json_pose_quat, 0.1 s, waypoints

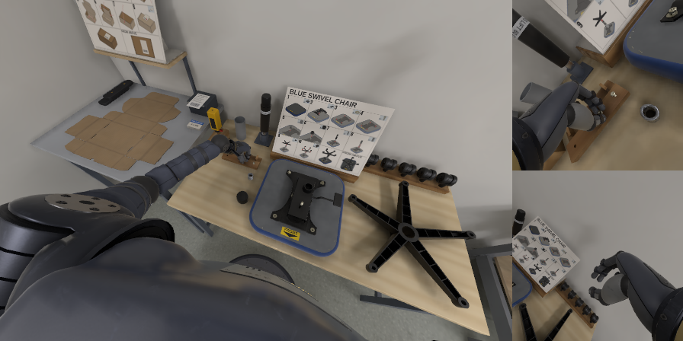R 509 -385 533, 32 11 -94, 88 32 34, 17, tips 15 31 124, 23 62 125, 6 63 125, -10 40 66, -21 39 60. L 580 267 33, 0 0 -100, -93 36 0, 6, tips 15 -35 125, 24 -56 126, 6 -56 126, -10 -40 66, -22 -39 60. Base. Head 21 57. Camera 114 25 728, 51 20 -84, 36 -93 0
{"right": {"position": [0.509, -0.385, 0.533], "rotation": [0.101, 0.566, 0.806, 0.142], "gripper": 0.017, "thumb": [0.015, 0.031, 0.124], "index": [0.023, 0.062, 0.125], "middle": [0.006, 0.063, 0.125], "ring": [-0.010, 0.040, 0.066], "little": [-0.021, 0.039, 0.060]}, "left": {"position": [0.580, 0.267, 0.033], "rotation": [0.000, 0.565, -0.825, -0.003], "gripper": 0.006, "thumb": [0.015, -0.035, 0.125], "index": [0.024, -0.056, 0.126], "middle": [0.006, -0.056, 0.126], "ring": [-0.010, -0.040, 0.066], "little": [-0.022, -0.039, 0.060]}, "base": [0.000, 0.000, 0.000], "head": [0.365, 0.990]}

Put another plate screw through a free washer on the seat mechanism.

{"right": {"position": [0.510, -0.385, 0.533], "rotation": [0.100, 0.566, 0.806, 0.141], "thumb": [0.015, 0.032, 0.124]}, "left": {"position": [0.581, 0.267, 0.044], "rotation": [-0.001, 0.563, -0.826, -0.003], "gripper": 0.000, "thumb": [0.015, -0.042, 0.124], "index": [0.024, -0.056, 0.125], "middle": [0.006, -0.056, 0.125], "little": [-0.021, -0.039, 0.060]}, "head": [0.362, 0.989]}
